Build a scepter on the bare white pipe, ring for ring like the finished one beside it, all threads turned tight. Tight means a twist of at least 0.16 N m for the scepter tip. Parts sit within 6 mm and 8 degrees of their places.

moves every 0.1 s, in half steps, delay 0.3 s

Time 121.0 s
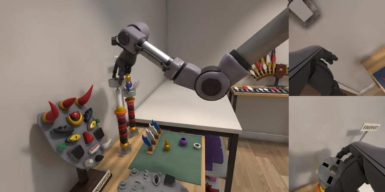C517 R468534419474596485459503591047t515505624i524588626m505545562r488543556l472540550e551529367 L421553236500600500594500467096t515512623i526395624m505394625r484394622l460398603e519534216

R500556500
R500568500
R500570500
R500562500
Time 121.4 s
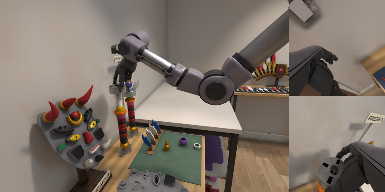C517 R468543418474596486461503592047t515505624i524588626m505545562r488543556l472540550e554533364 L421553236500600500594500467096t515512623i526395624m505394625r484394622l460398603e519534216

R500542500
R500522500
hold
hold
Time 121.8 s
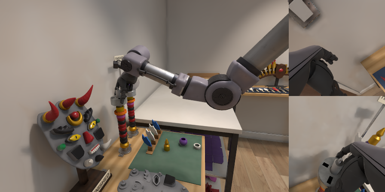C517 R468555418474596486461503592047t515505624i524588626m505545562r488543556l472540550e557535363 L421554236500600500594500467096t515512623i526395624m505394625r484394622l460398603e519534216

R500500500502500498500t503521499i498479498
R498500500502500496500t501507500i499493500
R498500498502500496500t500499500i500501500
R500500500502500496500
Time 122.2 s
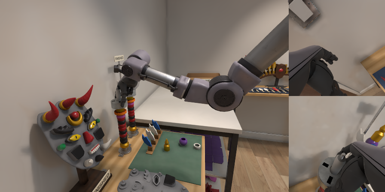C517 R468558418475596486461503592047t515505624i524588626m505545562r488543556l472540550e558536363 L421554236500600500594500467096t515512623i526395624m505394625r484394622l460398603e519534216

R500500498i500501500
R502500498502500498500t500499500
R502500496502500498500t500498500i500502500
R504496498t500493500i500506500m500499503r500499503l500499503
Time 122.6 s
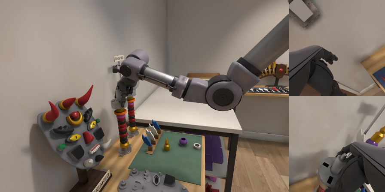C517 R468558418477597487461503592050t515502624i524591626m505545562r488543556l472540550e557535362 L421554236500600500594500467096t515512623i526395624m505394625r484394622l460398603e519534216

R516480501t500491500i501511500m500499506r500499505l501498505
R535464505t500490499i501512499m500500507r500499505l501498506
R565466505i500505499m500500506r500499505l500498505
R585478503m500500506r500499505l500499504
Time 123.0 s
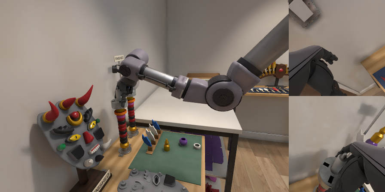C517 R469556417478597488461503592060t515496624i525598626m505544565r488542558l472539553e557536362 L421553236500600500594500467096t515512623i526395624m505394625r484394622l460398603e519534216

R586494501500500498500r500498504
R564498499
R534500499m500500501l500500501
Rr500500501
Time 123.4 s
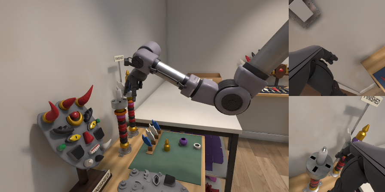C517 R484551418478597488462502592067t515490623i525599626m505544573r489541565l473537559e568541364 L422554236500600500594500467096t515512623i526395624m505394625r484394622l460398603e519534216

hold
hold
R500500500
Rt500499500m500500504
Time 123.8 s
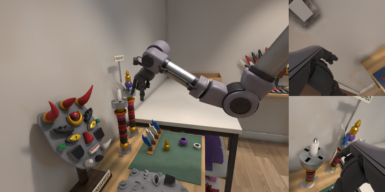C517 R489551418478597488462503592066t515490623i525599626m505544574r489540566l473537560e571543365 L421553236500600500594500467096t515512623i526395624m505394625r484394622l460398603e519534216

Ri501506498m500505523
Rt500499500m500528544
Rt500499500i501506498m500552544
Rm500555526
Rm500537507
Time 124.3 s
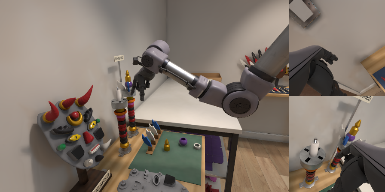C517 R489551418479597488461503592071t515489623i525601626m505549599r489540566l473537560e571543365 L421554236500600500594500467096t515512623i526395624m505394625r484394622l460398603e519534216

Rm500517500
hold
R504502500t501501500i500500499m500498500
R522516500t500504501i500496500m500493500
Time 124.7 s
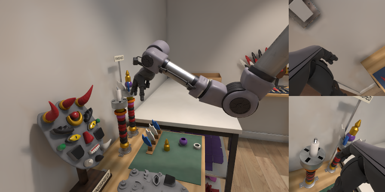C517 R489551418479597488461503592096t515488623i526602625m505604625r489540566l473537560e571543365 L421554236500600500594500467096t515512623i526395624m505394625r484394622l460398603e519534216

R544534499502500498500t500508501i499494500m500489500
R570556496502498496500t500510501i499494499m500489500
R584566497502498496500t500511500m500489500
R592572499504498496500t500510500i500495499m500489500
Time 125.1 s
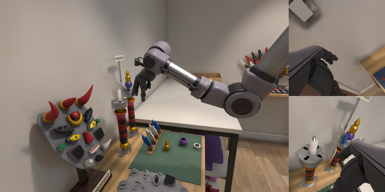C517 R493554418479597489461502592091t515492624i525597627m505599625r489540566l473537560e576545365 L421553236500600500594500467096t515512623i526395624m505394625r484394622l460398603e519534216

R594574499504498494500t500511500i499493500m500489500
R594574497504498494500t500506500i499490500m500495500
R594574497504498496500t500505500i499491500m500495500
R596574496502498496500t500504500i500497500
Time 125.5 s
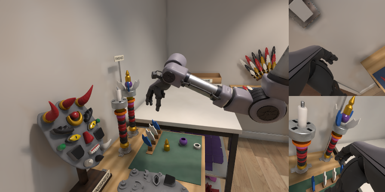C517 R511569417482598491460502592067t515506624i524589626m505585625r489540566l473537560e598550365 L421554236500600500594500467096t515512623i526395624m505394625r484394622l460398603e519534216

R594574497502498496500t500504500i500497500
R594572499504498494500t500506500i500497500m500497500r500500499
R594574499504498494500t500501500i500499500m500499500r500500499
R594574499504498496500t500501500m500501500r500500499
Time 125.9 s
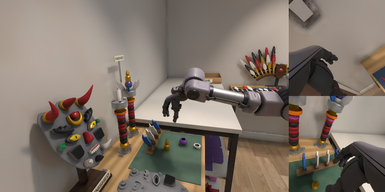C517 R530584417486599492459501591055t515512624i524582626m505580625r489540566l473537560e622548366 L421554236500600500594500467096t515512623i526395624m505394625r484394622l460398603e519534216

R594574497504498496500t500499500m500501500r500500501
R590576495504498496500r500500501
R578578496502498496500
R548570496502500496500
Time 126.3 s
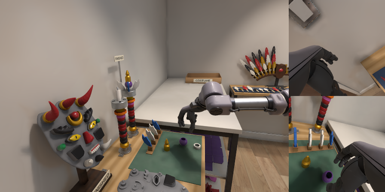C517 R550599417489599495458500591052t515514624i524580626m505580625r489540566l473537560e641542365 L421554236500600500594500467096t515512623i526395624m505394625r484394622l460398603e519534216

R522560496
R500534496
R498514498
R500500500
